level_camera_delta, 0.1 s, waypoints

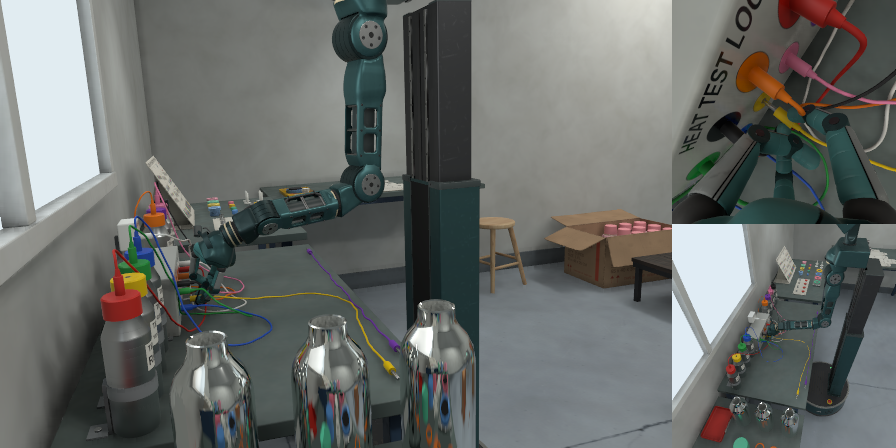R -345 396 1210, -48 88 4, 85 45 29, 21, tips 0 29 106, 12 7 151, -12 7 152. Base. Camera 447, -1 20 98, 100 5 0

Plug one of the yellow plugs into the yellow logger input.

R499500500499501500485t500499499i485492490m515492491 B500500500
